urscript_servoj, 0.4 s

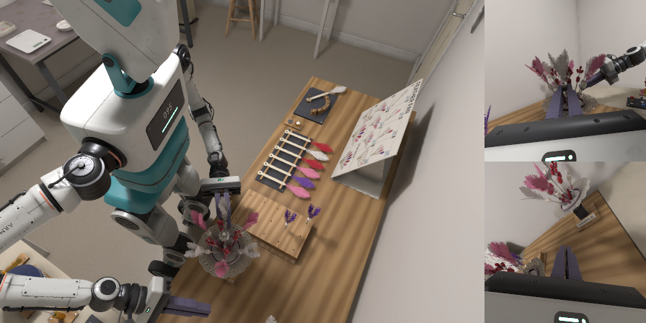R joints 79 118 -121 133 139 7 -12, 376 -398 136, 84 20 -50, -30 -59 -75, 4. L joints 3 16 -53 111 88 -9 -70, 357 -167 183, 42 -90 14, -91 -42 7, 11. Torso joints 373. Base. Camera 516 -488 1006, -18 55 -82, 96 29 -1
servoj([1.3829, 2.0626, -2.1084, 2.3258, 2.4262, 0.1295, -0.2017]) # right
rq_move(247) # right
servoj([0.0554, 0.2760, -0.9335, 1.9404, 1.5303, -0.1498, -1.2279]) # left
rq_move(233) # left
set_torso([0.373])
set_base([0.000, 0.000, 0.0000])

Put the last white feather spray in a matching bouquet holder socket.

servoj([1.3862, 2.0613, -2.1121, 2.3237, 2.4248, 0.1291, -0.2011]) # right
rq_move(241) # right
servoj([0.0473, 0.2665, -0.9258, 1.9305, 1.5592, -0.1586, -1.2671]) # left
rq_move(239) # left
set_base([0.000, 0.000, -0.0001])
